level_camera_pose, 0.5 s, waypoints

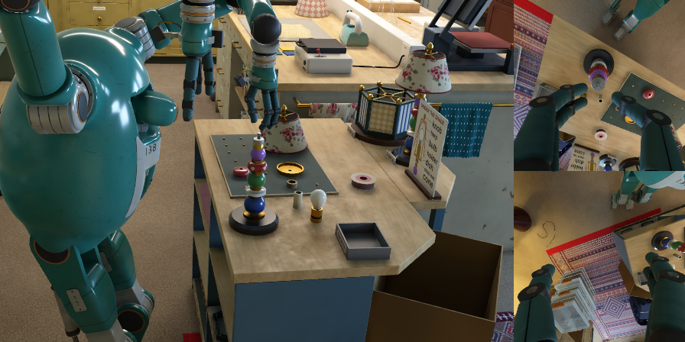R -89 403 1167, 0 100 0, 12 0 99, 126, tips 0 -75 146, 12 74 147, -12 74 147. L 43 592 1580, 0 100 0, -57 0 82, 34, tips 0 26 145, 12 -25 147, -12 -25 147. Base. Camera 1651, 2 42 91, 100 -6 0
R478601542500600500512500599126t500500500i500500500m500500500 L511648645500600500443500582034t500500500i500500500m500500500 B500500500

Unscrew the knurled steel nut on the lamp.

L511657644500600500448500585034t500501500
